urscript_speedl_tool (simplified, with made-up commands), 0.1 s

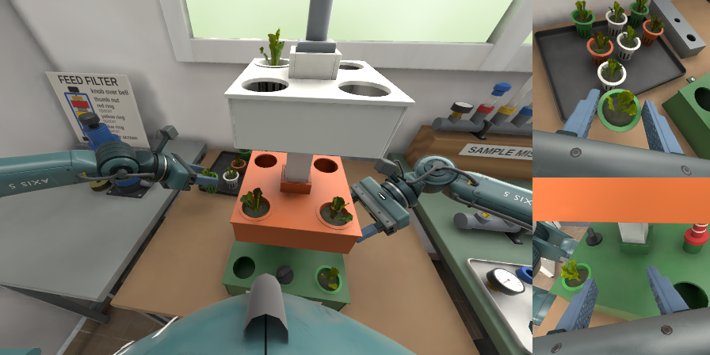R 152 349 225, -82 52 -23, -27 0 96, 61. L -167 350 393, 56 64 52, 68 0 -73, 53. Base. Head 0 42. Camera 466, 0 67 74, 100 0 0

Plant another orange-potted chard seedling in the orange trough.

right: speedl(in_tool([0.023, 0.233, 0.008, -0.19, -0.02, 0.12]), a=5)
right: rq_move(114)
left: speedl(in_tool([0.006, 0.166, -0.054, -0.51, 0.00, 0.43]), a=5)
left: rq_move(136)
set_base([0.000, 0.000, 0.00])
set_head([0.00, 0.00])
